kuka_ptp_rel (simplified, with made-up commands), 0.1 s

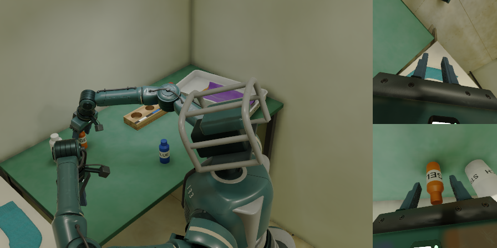R joints 105 28 -113 51 99 -69 33, 686 -292 59, 35 -7 -94, 20 98 0, 63. L joints 125 39 -97 99 -61 100 -110, 417 162 200, 0 -1 -100, -15 99 -1, 30. Torso joints 246. Base. Camera -104 835 1073, 24 -77 -59, -96 -29 -1

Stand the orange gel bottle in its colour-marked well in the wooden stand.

R: PTP_REL {A1 -0.06, A2 0.03, A3 0.02, A4 -0.03, A5 -0.01, A6 0.03, A7 -0.04}
